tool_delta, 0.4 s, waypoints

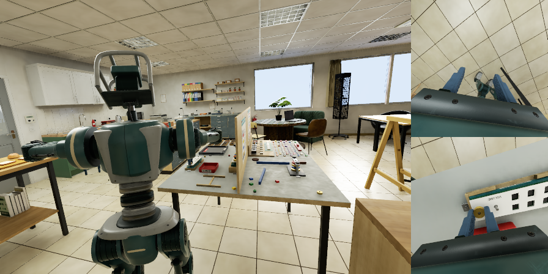R -143 438 1317, 0 100 0, 31 0 95, 22. L -774 400 1141, 0 100 1, 88 0 47, 64. Base. Camera 492, -1 19 98, 100 7 0

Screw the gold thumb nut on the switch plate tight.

R499500500500500501512 L500500500500499499500 B500500500
